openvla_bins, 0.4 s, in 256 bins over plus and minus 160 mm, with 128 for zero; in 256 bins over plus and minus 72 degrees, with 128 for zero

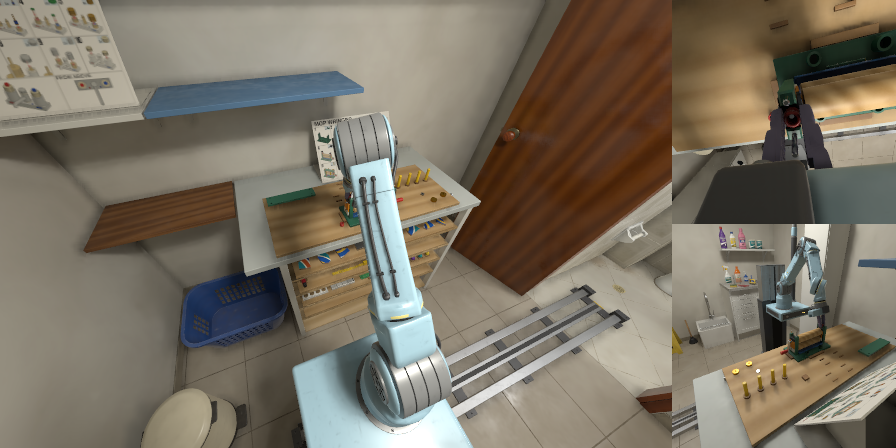R 48 -115 889, -12 43 89, 93 -26 25, 16. Base. Camera 1543, 0 -70 -72

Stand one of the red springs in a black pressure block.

128 128 128 128 128 128 112 128 128 128
